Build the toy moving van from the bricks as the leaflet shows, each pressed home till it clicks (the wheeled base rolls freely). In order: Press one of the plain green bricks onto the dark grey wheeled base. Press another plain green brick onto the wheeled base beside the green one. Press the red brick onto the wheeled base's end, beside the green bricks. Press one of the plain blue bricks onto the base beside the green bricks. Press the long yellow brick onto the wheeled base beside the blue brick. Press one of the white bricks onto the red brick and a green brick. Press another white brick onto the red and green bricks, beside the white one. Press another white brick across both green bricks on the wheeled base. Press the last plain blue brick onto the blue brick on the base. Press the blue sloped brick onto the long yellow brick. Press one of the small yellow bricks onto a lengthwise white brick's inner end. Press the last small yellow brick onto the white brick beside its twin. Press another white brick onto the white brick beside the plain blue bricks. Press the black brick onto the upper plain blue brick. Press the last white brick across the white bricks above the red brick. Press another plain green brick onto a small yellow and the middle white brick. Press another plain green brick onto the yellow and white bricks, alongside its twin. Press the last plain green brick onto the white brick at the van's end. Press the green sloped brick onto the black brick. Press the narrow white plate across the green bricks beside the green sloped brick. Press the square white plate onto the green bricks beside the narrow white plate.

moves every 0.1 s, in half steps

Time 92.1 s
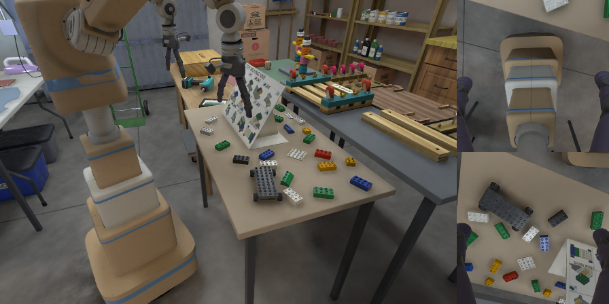C533 R502576432500600500443500582126t500426646i500574647e465485396 L442575530500600500557500418126t500575646i500426647e398494560

R496496500 L496498500
R496502500 L496504500
R496516500e500510509 L496518500e502520496
R497530499e498522513 L497530502e502534496
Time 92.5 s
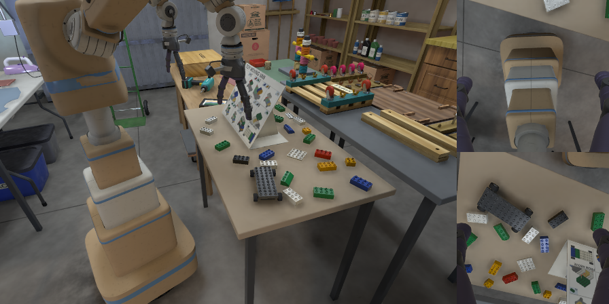C533 R502579432500600500443500582126t500426646i500574647e465486396 L442578530500600500557500418126t500575646i500426647e399496560

R498534501e499530510 L497534502e500540496
R497524502e499524507 L497524499e500530496
Re499510507
L496498500
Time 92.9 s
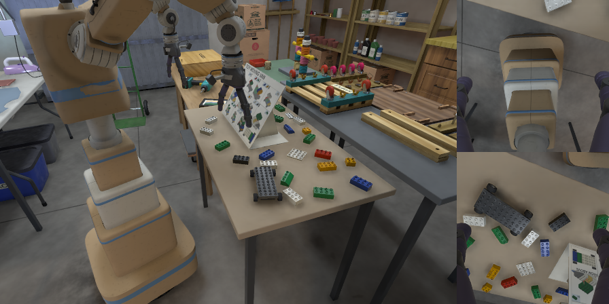C533 R502584432500600500443500582126t500426646i500574647e464491397 L442583530500600500557500418126t500575646i500426647e398502560

hold
hold
hold
R484494521 L486498515500486500500t500493500i500507500e494496515
R466490542 L476498530500472500500t500488500i500512500e486488533
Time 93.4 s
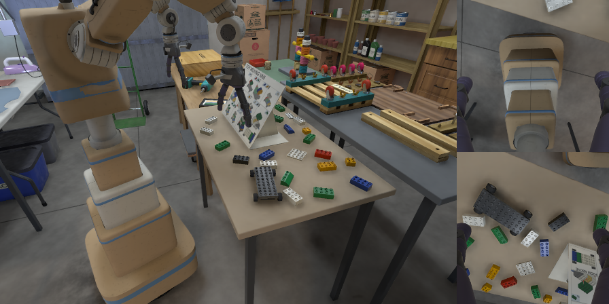C533 R501584433500600500443500582126t500426646i500574647e464490398 L441583531500600500560500420126t500573646i500427647e398502561

R454484561 L467498544499462498500t500488500i500512500e481482543
R448484571 L463498548500454500500t500491500i500511500e475480544
R444484575 L459498553500448500500t500493500i500511500e470480545
R441484579e509488545 L458498556500446500500t500495500i500511500e465480547
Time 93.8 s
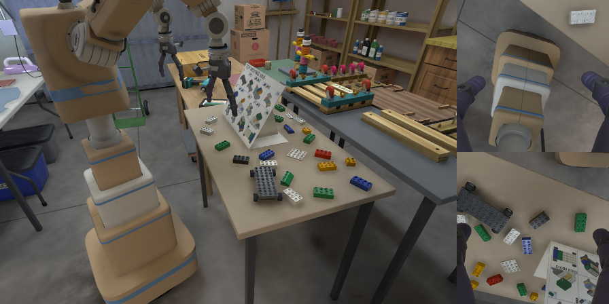C533 R491581448500600499443501582126t500426646i500574647e465486405 L434583541500600500583500444100t500559646i500442647e392497572

R438482581e518500545 L456498557500446500500t500495500i500511500e467488551
R440482580e526510545 L458498556500446500500t500494500i500504500
R443482578e524510551 L462498554498448501500t500493500i500504500
R449484572e521508553 L464498550499452503500t500492500i500504500e470500540
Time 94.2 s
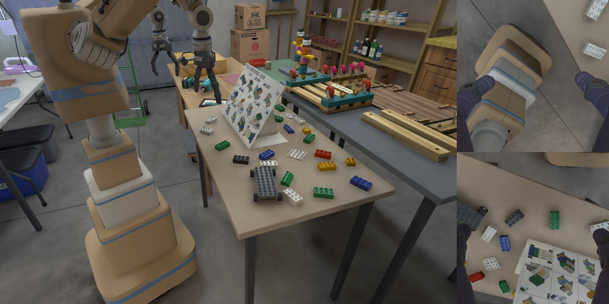C533 R480578463500600499443501582126t500426646i500574647e469486415 L427583551501600500597499476086t500553646i500451647e384496584

R453486563e515506551 L466498542501458502500t500501500i500505500e470490528
R461488549e513510543 L471498535500466500500t500491500i500521498e473492522
R476492527e511510524 L483498519500482500500t500498500i500501500
hold
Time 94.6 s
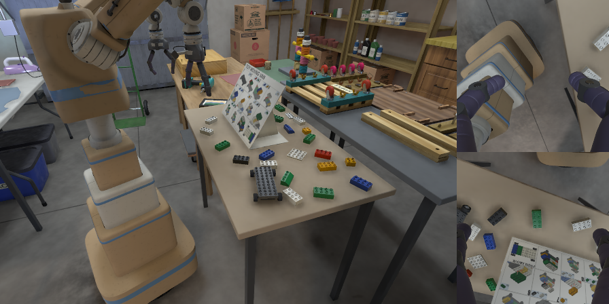C533 R471576476500600500443500582126t500426646i500574647e471487424 L421583560501600499600499505064t500545647i500464646e378494590

Lt500501499
L497498499
Lt500499500
L496498500500498500500
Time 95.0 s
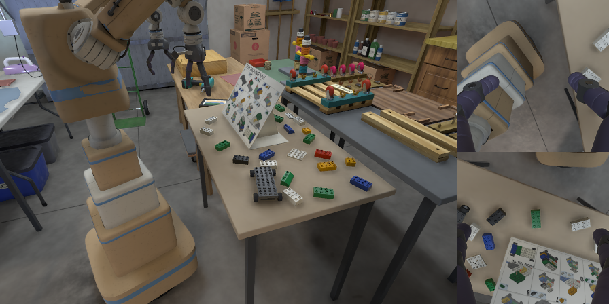C533 R471576476500600500443500582126t500426646i500574647e471487424 L421583560500600500600500505074t500546646i500455647e378494590

R496496500 L497498499
R496494500 L497498499500500500500
hold
R496496500
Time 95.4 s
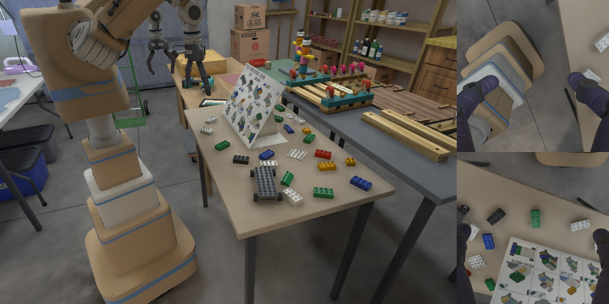C533 R471575476500600500443500582126t500426646i500574647e471487424 L421583560500600500600500506073t500545646i500455647e378494590

hold
hold
B500500499
B502500495
B504499489
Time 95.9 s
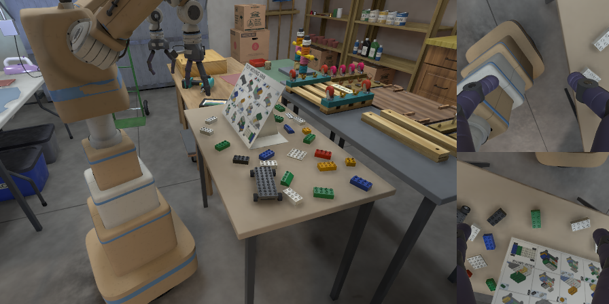C533 R471575475500600500444500583126t500426646i500574647e471487423 L422583560500600500600500505073t500545646i500455647e379494590

B506499483
B507499477
B509498470
B511498464
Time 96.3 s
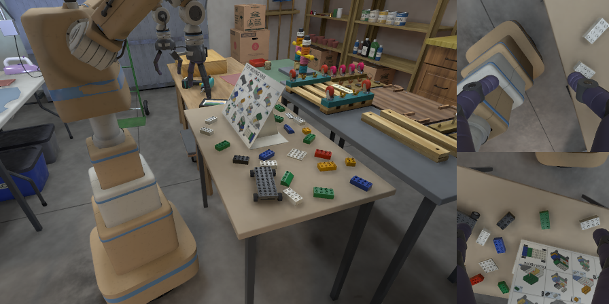C533 R473575469500600500451500587126t500426646i500574647e469487418 L431583557500600500600500497073t500545646i500455647e389494590

B513498460
B516497454
B517497449
B518497444
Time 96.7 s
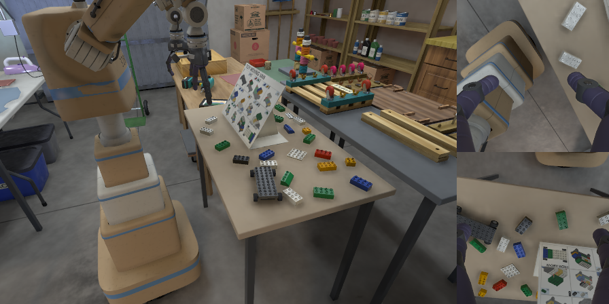C533 R476575457500600500464500593126t500426646i500574647e466487407 L447583550500600500598500483073t500545646i500455647e409494589

B520496438
B521495434
B522495431
B524495427
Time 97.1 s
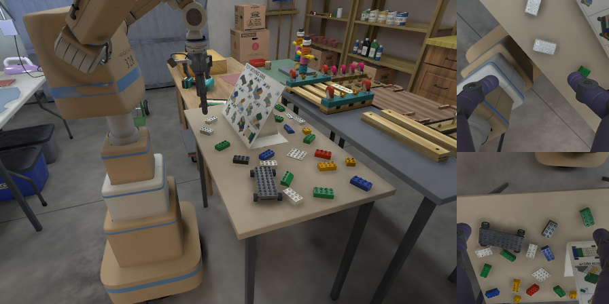C533 R477575439500600500483500599126t500426646i500574647e457487393 L467583536500600500593500463073t500545646i500455647e437494582

B525495423
B525495422
B526494418
B526494418
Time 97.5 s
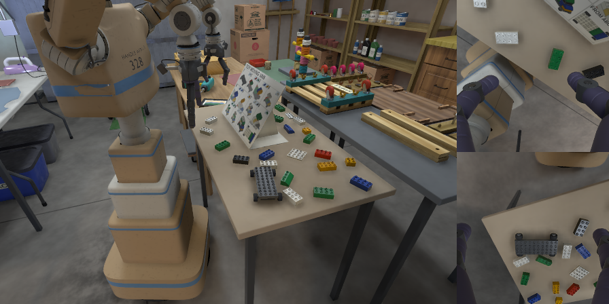C533 R474575418500600500507500600126t500426646i500574647e444487378 L488583515500600500582500442073t500545646i500455647e469494567

B527494417
B528494414
B528494413
B528494413
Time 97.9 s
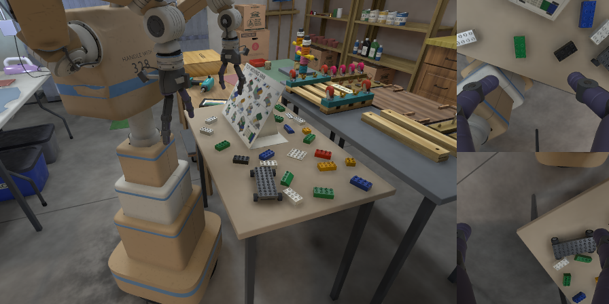C533 R465575397500600500532500595126t500426646i500574647e426487367 L503583487500600500564500423073t500545646i500455647e498494542

B527494415
B527494416
B527494417
B526494420
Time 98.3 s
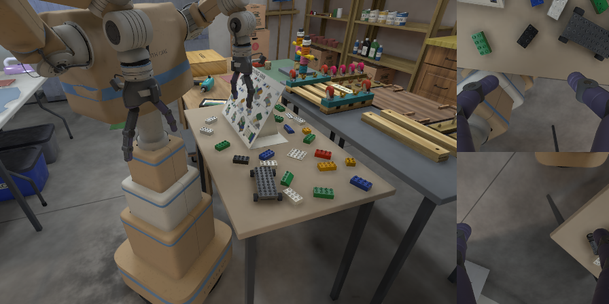C533 R451575379500600500555500583126t500426646i500574647e405487360 L510583457500600500543500410073t500545646i500455647e520494512

B526494420
B525495424
B524495425
B523495429
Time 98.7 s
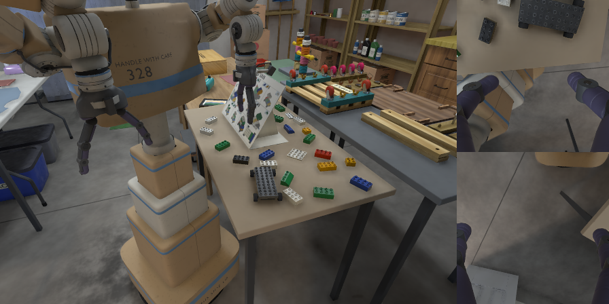C533 R437575368500600500571500571126t500426646i500574647e386487358 L511583432500600500524500403073t500545646i500455647e532494479

B522495433
B520496437
B518496442
B517497447
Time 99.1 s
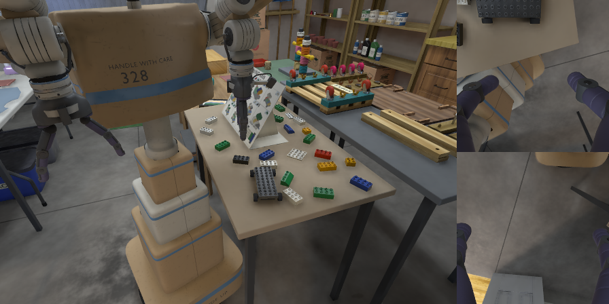C533 R420575360500600500584500554126t500426646i500574647e370487360 L506583407500600500503500400073t500545646i500455647e537494451

B516497452
B514497456
B512498462
B510498469
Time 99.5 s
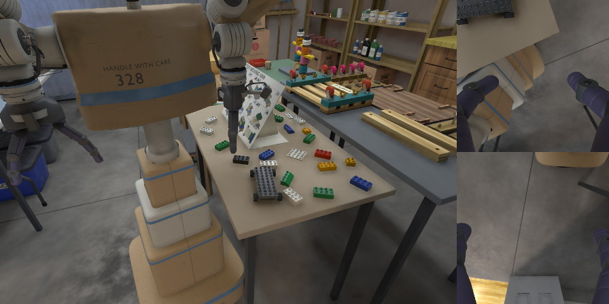C533 R410575356500600500590500543126t500426646i500574647e359487364 L501583392500600500490500400073t500545646i500455647e536494432

B509499474
B507499481
B504499487
B502499493
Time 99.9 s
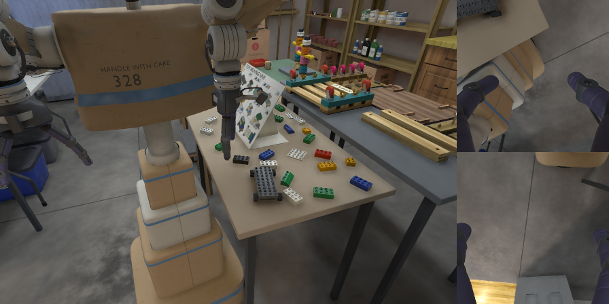C533 R405575355500600500592500539126t500426646i500574647e354487366 L498583387500600500485500401073t500545646i500455647e536494423

hold
hold
hold
hold
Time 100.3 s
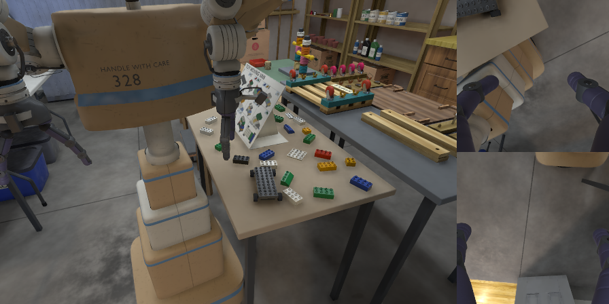C533 R405575355500600500592500539126t500426646i500574647e354487366 L498583387500600500485500401073t500545646i500455647e535494422

hold
L527516512500494500500
L558536522500484500500
L584550531500472500500
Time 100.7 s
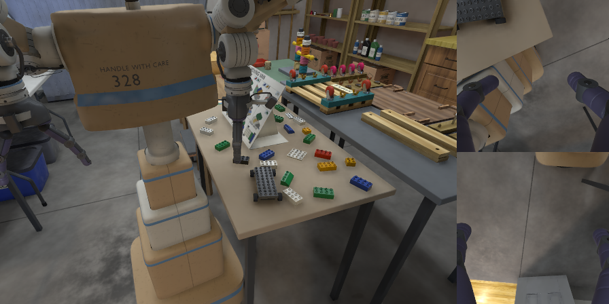C533 R405575355500600500592500539126t500426646i500574647e354487366 L506588389500600500493500400073t500545646i500455647e541497424

L595556534500462500500
L599560536500450500500
L596560535499442498500
L596560535499436498500e557544548
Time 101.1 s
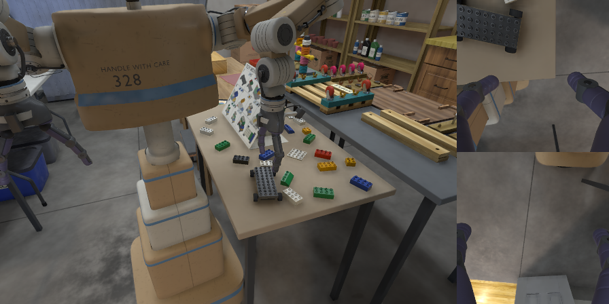C533 R405575355500600500592500539126t500426646i500574647e354487366 L527602396499600500531500405073t500545646i500455647e556507433

L598560534500432500500e549542550
L598560534500428500500
L598558534499428498500
L599560536501430497500
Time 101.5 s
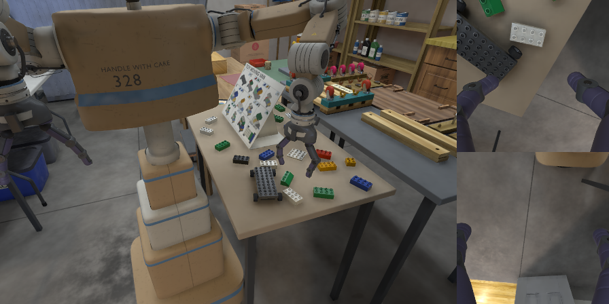C533 R405575355500600500592500539126t500426646i500574647e354487366 L549616404499600500576501435073t500545646i500455647e566517445

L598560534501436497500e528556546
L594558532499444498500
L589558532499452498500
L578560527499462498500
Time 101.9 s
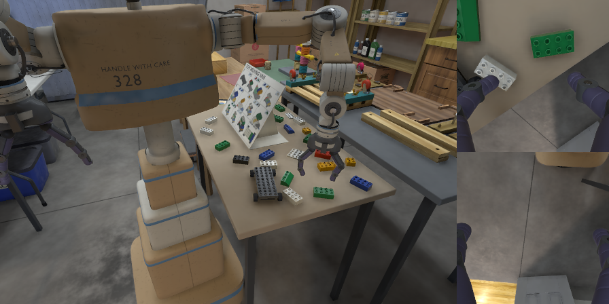C533 R406575356500600500592500539126t500426646i500574647e354487366 L569629410499600500595501470073t500545646i500455647e571528455

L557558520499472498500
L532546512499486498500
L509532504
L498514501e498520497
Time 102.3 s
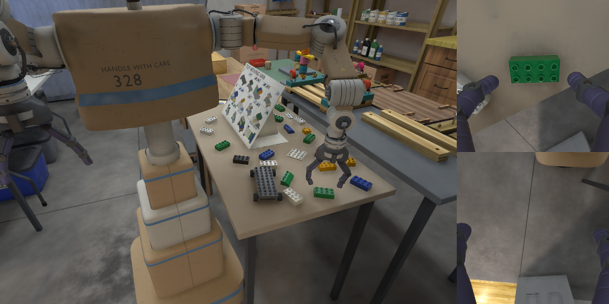C533 R406575355500600500592500539126t500426646i500574647e354487366 L576638413499600500598501479073t500545646i500455647e572534455

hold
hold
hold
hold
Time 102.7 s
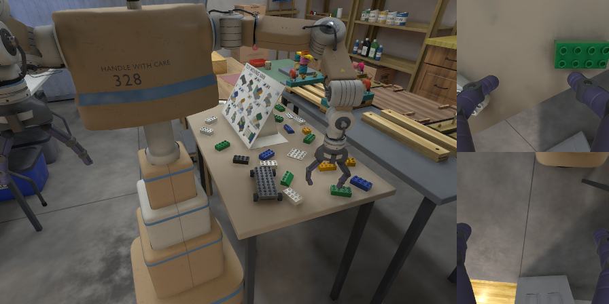C533 R406575356500600500592500539126t500426646i500574647e354487365 L575639413500600500598500478073t500545646i500455647e572535456

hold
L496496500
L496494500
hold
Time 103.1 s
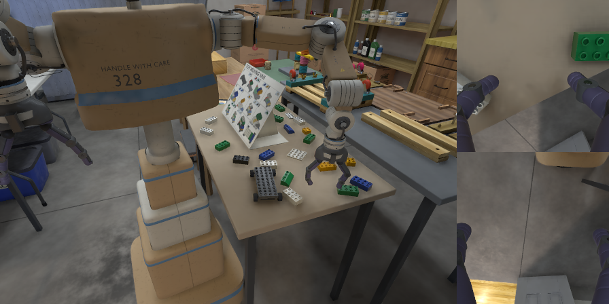C533 R406575356500600500592500539126t500426646i500574647e354487365 L575639412500600500598500478073t500545646i500455647e572535456

hold
L497496502
hold
L508494502
L532486505
L556478505
